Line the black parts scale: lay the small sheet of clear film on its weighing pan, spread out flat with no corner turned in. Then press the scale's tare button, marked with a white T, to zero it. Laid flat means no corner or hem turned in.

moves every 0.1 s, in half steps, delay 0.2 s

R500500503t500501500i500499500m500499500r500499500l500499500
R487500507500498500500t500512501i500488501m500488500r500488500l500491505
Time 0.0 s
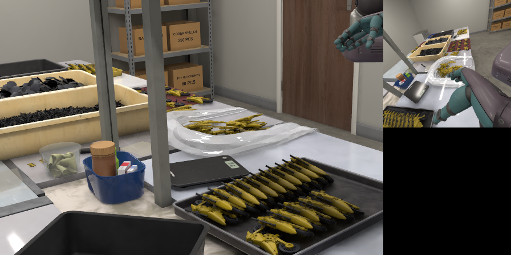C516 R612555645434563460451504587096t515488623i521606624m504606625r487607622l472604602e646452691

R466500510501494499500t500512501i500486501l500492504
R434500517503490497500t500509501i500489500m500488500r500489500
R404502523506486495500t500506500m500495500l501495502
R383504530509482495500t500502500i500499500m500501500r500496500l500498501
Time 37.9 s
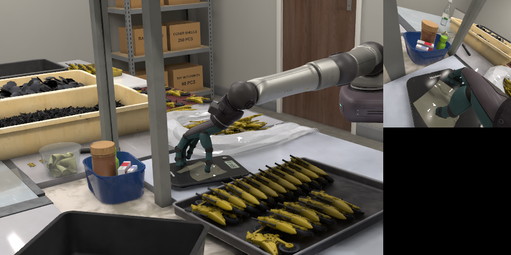C516 R496629612484597481414496551074t515503625i521590625m504592625r488591621l473589609e606574655

R504474499499498499500t501515500i500493500m500495500r500497500l500498500
R507450493499494499500t500509500i500494500m500495500r500496500l500496500
R509432486497490497500t500490500i500506500m500501500r500505500l500504499
R510442488499490499500m500503500l500506499
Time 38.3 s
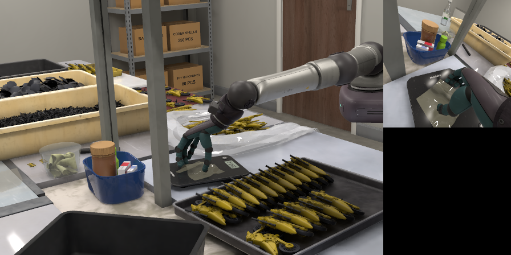C516 R496628612485597481414497550059t515513625i521584625m504589625r488586621l473588610e606573655

Rl500505499
R504486499
hold
hold
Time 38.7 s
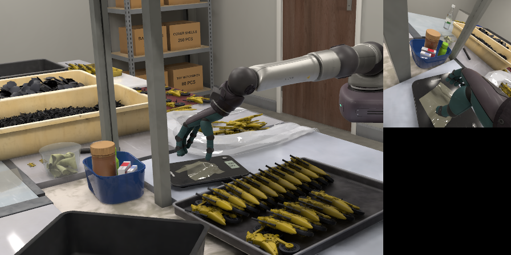C516 R497619610487597479411498546071t515504625i521590625m504590625r488591622l472592608e606568656

R503498503t500499500i500501500m500498500
Rt500495500i498506500m500483494r500489499l500497501
Rt500490500i496511500m501465479r500468488l503475502
Rt500488499i495513499m502459458r502454465l507451486
Rt500490498i496508498m502474458r503464451l506454462
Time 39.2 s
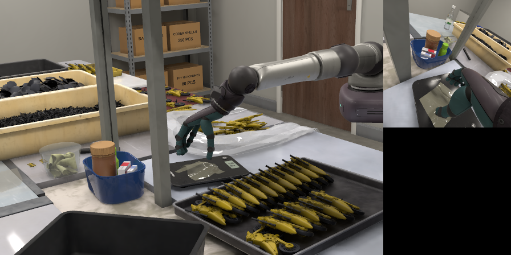C516 R497619610487597479411498546072t515501625i521592626m504584624r488588621l472591608e607568656

Rr502484464l503476454
Rl500497471
Rm500500497l500502488
Rt500502501i500498501m500500499r500501495l500501495
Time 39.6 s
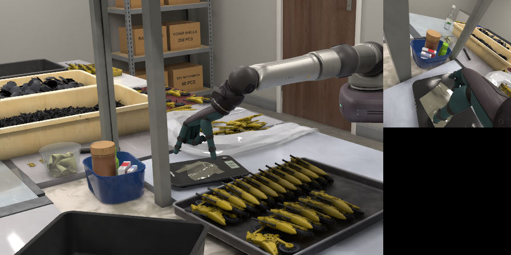C516 R497619610487597479411498546071t515488623i515605624m506544577r490540573l479537573e607568656

R501500501502500496500t500512502i500489502
R500502500505500493500t500512501i500489501
R499504501505500493500t500513500i500487500
R501506501503500494500i500489500
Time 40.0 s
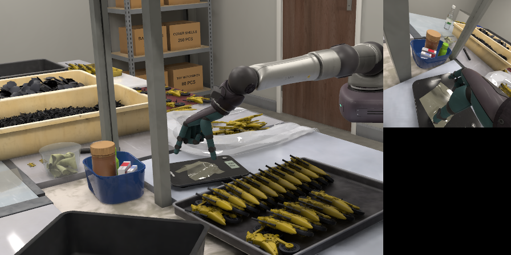C516 R497619609487597479411498546067t515491624i515601625m506544574r490540567l478539560e606568656

R503508503t500503498i500488500
R503508500t500504499i500488500
R503510503t500511500i500489500
R501510501t500512500i500495500
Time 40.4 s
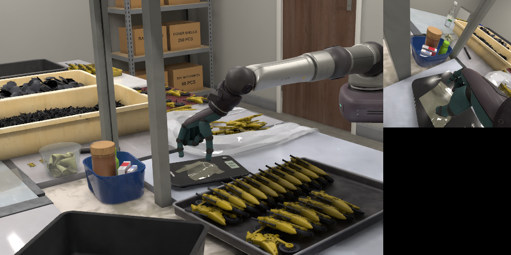C516 R497620609491598481411500546045t515504625i515584625m506544574r490541566l478539560e602570658

R503510503t500510500i500496500
R503510503t500499500i500497500
R503510503t501511498i502484497m500500498r500500499l501500498
R504510502t500504500i500499500m499500500r500499500l501500500
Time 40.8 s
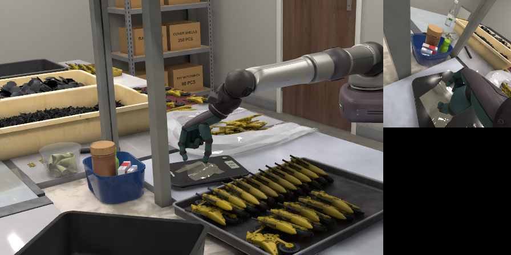C516 R497622609491598481411501546028t515516625i515575625m506544574r490541566l478539560e602571658

R503510500t500501500i499503500m500500501
R503508500t500499500i499508501m500500501r500500501l500500501
R501508501
R503506503t500501500
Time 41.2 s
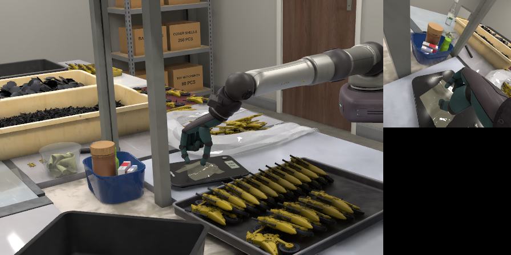C516 R497624609491598481411501546021t515520624i516570625m506544574r490540566l479539560e602571658

R503506503
R503506503
R504506502
R503506503
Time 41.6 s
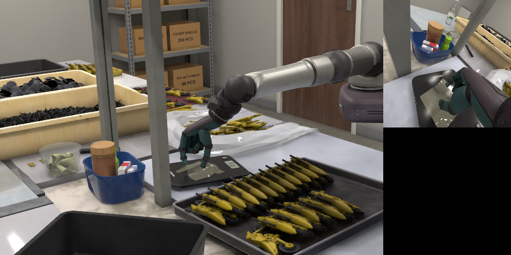C516 R497626609491598481411501546023t515521624i515573625m506544574r490540566l479539560e602572658

R504506502
R501508501
R503508500
R501510501
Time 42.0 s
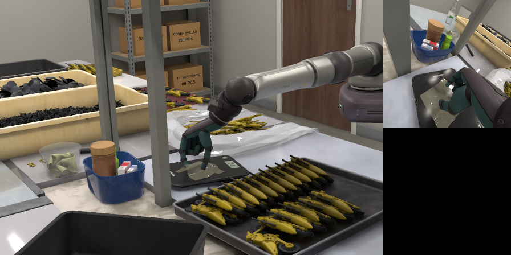C516 R497627610491598481411501546023t515521624i515573625m506544574r490540566l479539560e602573658

R503508503
R503508503
R503506503
hold
